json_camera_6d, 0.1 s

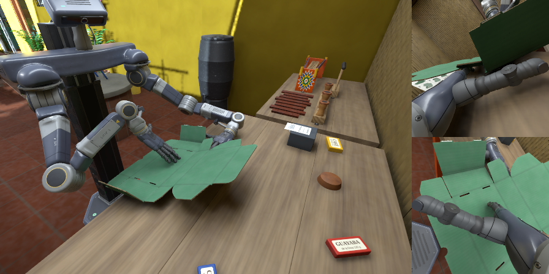R -231 86 856, -25 82 52, 97 21 13, 96, tips 122 1 31, 26 143 97, 7 160 93, -18 146 95, -39 123 85. L 35 100 934, -31 95 8, 46 8 89, 96, tips 122 -2 32, 23 -137 103, 4 -152 103, -18 -145 98, -38 -123 85. Base. Camera 1334, 1 -85 -53
{"right": {"position": [-0.231, 0.086, 0.856], "rotation": [-0.002, -0.533, 0.846, 0.969, 0.208, 0.133], "gripper": 0.096, "thumb": [0.122, 0.001, 0.031], "index": [0.026, 0.143, 0.097], "middle": [0.007, 0.160, 0.093], "ring": [-0.018, 0.146, 0.095], "little": [-0.039, 0.123, 0.085]}, "left": {"position": [0.035, 0.100, 0.934], "rotation": [-0.833, -0.310, 0.457, 0.457, 0.077, 0.886], "gripper": 0.096, "thumb": [0.122, -0.002, 0.032], "index": [0.023, -0.137, 0.103], "middle": [0.004, -0.152, 0.103], "ring": [-0.018, -0.145, 0.098], "little": [-0.038, -0.123, 0.085]}, "base": [0.000, 0.000, 0.000]}

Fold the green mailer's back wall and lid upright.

{"right": {"position": [-0.246, 0.110, 0.870], "rotation": [0.005, -0.532, 0.847, 0.957, 0.249, 0.150], "gripper": 0.096, "thumb": [0.122, 0.001, 0.031], "index": [0.026, 0.143, 0.097], "middle": [-0.001, 0.149, 0.106], "ring": [-0.018, 0.144, 0.098], "little": [-0.039, 0.123, 0.085]}, "left": {"position": [0.035, 0.098, 0.932], "rotation": [-0.828, -0.308, 0.469, 0.464, 0.092, 0.881], "gripper": 0.096, "thumb": [0.122, -0.001, 0.031], "index": [0.032, -0.149, 0.089], "middle": [0.004, -0.153, 0.102], "ring": [-0.018, -0.145, 0.097], "little": [-0.038, -0.123, 0.085]}, "base": [0.000, 0.000, 0.000]}
